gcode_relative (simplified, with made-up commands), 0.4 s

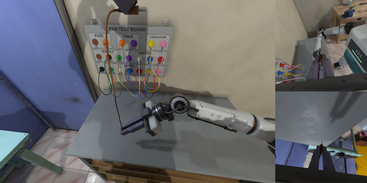R 384 60 87, -7 80 -59, -100 -9 1, 11. L 381 18 511, -12 -70 -71, -98 18 0, 11. Base. Head 0 40. Camera 155 0 503, 77 0 -64, 0 -100 0

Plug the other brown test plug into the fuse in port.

T1 G91 G1 X0.1 Y1.6 Z7.1 A-0.5 B-1.7 C0.7 S0.4
T2 G91 G1 X6.3 Y6.1 Z-4.7 A-0.7 B1.1 C2.4 S0.0
